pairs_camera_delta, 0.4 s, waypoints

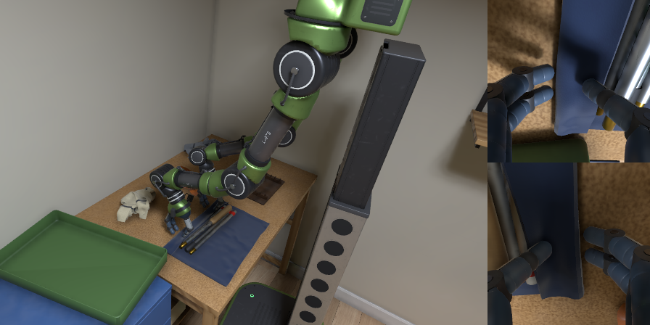R -143 185 1404, -11 85 52, -87 -33 37, 31, tips 0 -25 146, 12 23 147, -12 23 147. L -245 263 1241, -10 85 51, 86 33 -38, 27, tips 0 22 145, 12 -22 147, -12 -23 147. Base. Camera 939, 13 -84 -52

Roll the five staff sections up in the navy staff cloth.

R: position x=-1 y=+1 z=+1 rotation rx=+0.2 ry=-0.1 rz=+0.2 grip=+2 thumb thumb_x=+0 thumb_y=-2 thumb_z=+0 index index_x=+0 index_y=+0 index_z=+0 middle middle_x=+0 middle_y=+0 middle_z=+0 | L: position x=+1 y=+7 z=+3 rotation rx=+0.3 ry=-0.2 rz=+0.3 grip=+7 thumb thumb_x=+0 thumb_y=+6 thumb_z=+2 index index_x=+0 index_y=+0 index_z=+0 middle middle_x=+0 middle_y=+0 middle_z=+0 | base forward=+0 left=+0 turn_left=+0.0
